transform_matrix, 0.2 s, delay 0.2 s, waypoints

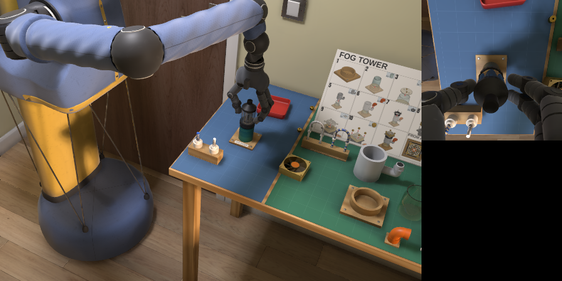R 717 98 123, 0 1 -100, 100 4 0, 52, tips 0 -38 176, 15 36 178, -15 37 178. Base. Camera 1231 -1043 1059, -38 66 -65, 85 53 4
matrix: -0.040 0.999 0.002 0.717 0.999 0.040 0.011 0.098 0.011 0.003 -1.000 0.123; gripper: 0.052; thumb: 0.000 -0.038 0.176; index: 0.015 0.036 0.178; middle: -0.015 0.037 0.178
base: 0.000 0.000 0.000

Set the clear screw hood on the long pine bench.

matrix: -0.044 0.999 0.003 0.717 0.999 0.044 0.009 0.098 0.009 0.003 -1.000 0.124; gripper: 0.053; index: 0.015 0.037 0.178
